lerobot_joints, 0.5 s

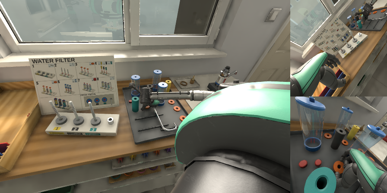R joints 25 72 -45 103 27 -77 127, 452 -478 5, 26 2 -97, 10 -99 0, 22, tips 16 21 106, 17 72 108, 6 44 67, -10 40 59, -21 40 54. L joints -51 124 57 105 118 -47 -16, 496 154 261, -1 0 -100, -58 81 0, 50, tips 15 -14 124, 21 -79 125, 4 -79 125, -12 -80 122, -27 -82 109. Torso joints 296. Base. Head -45 37. Camera 93 -62 542, 52 -57 -64, -71 -70 5
{"right_j1.pos": 24.5, "right_j2.pos": 72.2, "right_j3.pos": -44.9, "right_j4.pos": 103.0, "right_j5.pos": 26.5, "right_j6.pos": -77.2, "right_j7.pos": 127.1, "right_grip.pos": 23, "right_thumb_x.pos": 16.0, "right_thumb_y.pos": 21.1, "right_thumb_z.pos": 106.3, "right_index_x.pos": 16.5, "right_index_y.pos": 72.4, "right_index_z.pos": 107.9, "right_middle_x.pos": 6.3, "right_middle_y.pos": 43.9, "right_middle_z.pos": 66.9, "right_ring_x.pos": -9.8, "right_ring_y.pos": 40.3, "right_ring_z.pos": 59.5, "right_little_x.pos": -21.3, "right_little_y.pos": 40.1, "right_little_z.pos": 54.0, "left_j1.pos": -51.1, "left_j2.pos": 123.8, "left_j3.pos": 57.5, "left_j4.pos": 105.5, "left_j5.pos": 117.5, "left_j6.pos": -47.1, "left_j7.pos": -16.1, "left_grip.pos": 52, "left_thumb_x.pos": 15.0, "left_thumb_y.pos": -14.4, "left_thumb_z.pos": 124.3, "left_index_x.pos": 21.0, "left_index_y.pos": -79.2, "left_index_z.pos": 125.2, "left_middle_x.pos": 4.0, "left_middle_y.pos": -79.3, "left_middle_z.pos": 125.4, "left_ring_x.pos": -12.4, "left_ring_y.pos": -80.3, "left_ring_z.pos": 121.6, "left_little_x.pos": -27.2, "left_little_y.pos": -81.7, "left_little_z.pos": 109.4, "t1.pos": 296.5, "forward.pos": 0.0, "left.pos": 0.0, "turn_left.pos": 0.0, "pan.pos": -45.4, "tilt.pos": 36.8}

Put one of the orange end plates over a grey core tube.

{"right_j1.pos": 27.5, "right_j2.pos": 78.8, "right_j3.pos": -40.5, "right_j4.pos": 117.1, "right_j5.pos": 34.1, "right_j6.pos": -88.2, "right_j7.pos": 127.6, "right_grip.pos": 8, "right_thumb_x.pos": 16.4, "right_thumb_y.pos": 24.4, "right_thumb_z.pos": 105.3, "right_index_x.pos": 16.9, "right_index_y.pos": 68.2, "right_index_z.pos": 107.0, "right_middle_x.pos": 6.3, "right_middle_y.pos": 44.9, "right_middle_z.pos": 63.9, "right_ring_x.pos": -9.8, "right_ring_y.pos": 41.6, "right_ring_z.pos": 57.7, "right_little_x.pos": -21.2, "right_little_y.pos": 41.0, "right_little_z.pos": 52.4, "left_j1.pos": -51.1, "left_j2.pos": 123.8, "left_j3.pos": 57.5, "left_j4.pos": 105.4, "left_j5.pos": 117.6, "left_j6.pos": -47.1, "left_j7.pos": -16.1, "left_grip.pos": 52, "left_thumb_x.pos": 15.2, "left_thumb_y.pos": -14.1, "left_thumb_z.pos": 124.3, "left_index_x.pos": 21.0, "left_index_y.pos": -79.1, "left_index_z.pos": 125.2, "left_middle_x.pos": 4.1, "left_middle_y.pos": -79.8, "left_middle_z.pos": 125.1, "left_ring_x.pos": -12.5, "left_ring_y.pos": -80.3, "left_ring_z.pos": 121.6, "left_little_x.pos": -27.5, "left_little_y.pos": -82.2, "left_little_z.pos": 109.2, "t1.pos": 296.4, "forward.pos": -0.1, "left.pos": -0.1, "turn_left.pos": 0.0, "pan.pos": -45.4, "tilt.pos": 36.8}
